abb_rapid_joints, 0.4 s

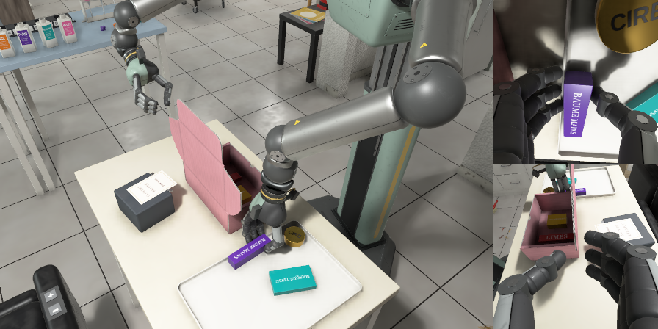R joints 81 14 -111 28 -58 75 104, 651 -79 220, -22 84 -50, 97 25 0, 21, tips 0 -21 145, 23 19 146, 0 19 146, -23 19 146. L joints 78 53 -117 99 -48 -22 59, 497 333 26, 19 6 -98, -30 96 0, 31, tips 0 24 145, 23 -24 146, 0 -25 146, -23 -20 147. Torso joints 846. Base. Camera 735 883 805, -26 -71 -66, -94 34 0
T_ROB_R: MoveAbsJ [80.7,14.1,-110.6,28.2,-58.3,74.9,103.5], vmax, fine, tool0;
T_ROB_R: g_MoveTo 21.5;
T_ROB_R: Set_thumb [0.0,-20.5,144.9];
T_ROB_R: Set_index [23.0,18.7,146.4];
T_ROB_R: Set_middle [0.0,18.6,146.4];
T_ROB_R: Set_ring [-23.0,18.6,146.4];
T_ROB_L: MoveAbsJ [77.7,53.2,-117.0,98.7,-48.3,-22.4,58.7], vmax, fine, tool0;
T_ROB_L: g_MoveTo 31.3;
T_ROB_L: Set_thumb [0.0,24.4,145.0];
T_ROB_L: Set_index [23.0,-23.7,146.4];
T_ROB_L: Set_middle [0.0,-24.6,146.2];
T_ROB_L: Set_ring [-23.0,-20.0,147.1];
Set_torso [846.1];
Set_base [0.0,0.0,0.0];

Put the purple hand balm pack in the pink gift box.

T_ROB_R: MoveAbsJ [80.7,14.3,-110.4,28.4,-58.6,74.7,103.3], vmax, fine, tool0;
T_ROB_R: g_MoveTo 21.6;
T_ROB_R: Set_thumb [0.0,-19.7,144.4];
T_ROB_R: Set_index [23.0,18.9,147.0];
T_ROB_R: Set_middle [0.0,18.9,147.0];
T_ROB_R: Set_ring [-23.0,18.9,147.0];
T_ROB_L: MoveAbsJ [80.9,55.4,-115.3,103.0,-53.4,-22.1,61.1], vmax, fine, tool0;
T_ROB_L: g_MoveTo 12.2;
T_ROB_L: Set_thumb [0.0,16.0,142.3];
T_ROB_L: Set_index [23.0,-18.8,145.4];
T_ROB_L: Set_middle [0.0,-21.0,145.7];
T_ROB_L: Set_ring [-23.0,-11.7,145.1];
